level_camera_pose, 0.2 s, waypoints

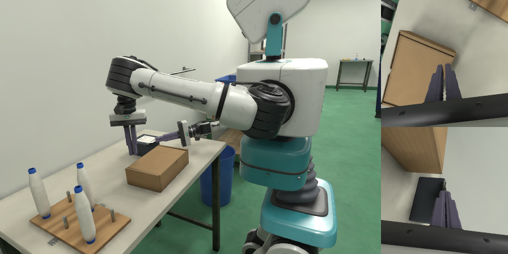R -189 433 1057, -97 12 -20, -14 -99 8, 0. L -246 377 803, 0 100 0, -99 0 -10, 6. Base. Camera 515, -1 33 94, 100 4 0
R453608514403512480486401508000 L439594451500600500401500490006 B500500500

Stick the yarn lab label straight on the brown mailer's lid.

L438594451500600500401500489000
